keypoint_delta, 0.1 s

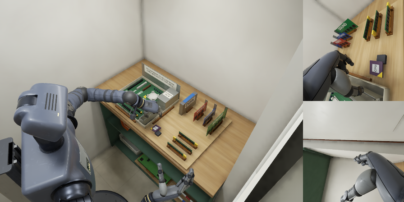R 75 747 368, 18 -68 71, 98 5 -20, 96, tips 15 -12 123, 21 106 124, 4 106 125, -13 107 122, -28 104 102. L -1 996 830, 12 97 23, -99 11 7, 42, tips 15 -7 124, 15 -86 126, 6 -44 74, -10 -40 66, -22 -39 59. Base. Camera 1088, -1 72 69, 100 2 0

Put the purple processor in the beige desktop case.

R500500500i500500500r500500500 L509498495484504473492505501t500500500i500500500m500500500r500500500l500500500
